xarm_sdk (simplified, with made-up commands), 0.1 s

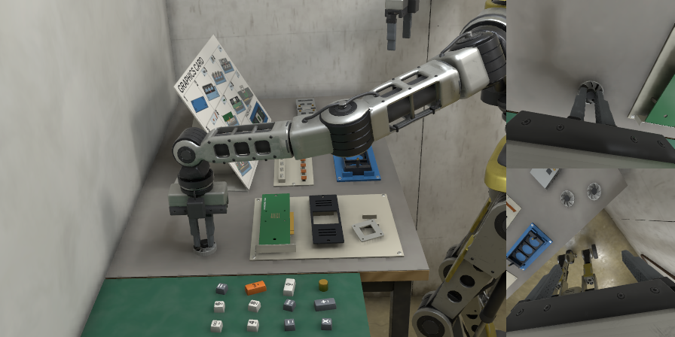R 347 -207 235, 0 0 -100, 0 -100 0, 110. L 477 568 25, 0 -1 -100, -88 -47 0, 17. Base. Camera -186 1391 722, 48 -75 -46, -86 -51 -7
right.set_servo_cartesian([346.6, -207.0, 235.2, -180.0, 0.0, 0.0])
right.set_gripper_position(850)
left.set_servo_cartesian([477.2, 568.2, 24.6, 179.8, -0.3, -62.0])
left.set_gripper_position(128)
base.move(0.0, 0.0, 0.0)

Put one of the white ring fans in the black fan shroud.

left.set_servo_cartesian([475.5, 562.5, 40.9, 179.9, -0.3, -61.9])
left.set_gripper_position(0)
base.move(-0.1, 0.0, 0.0)
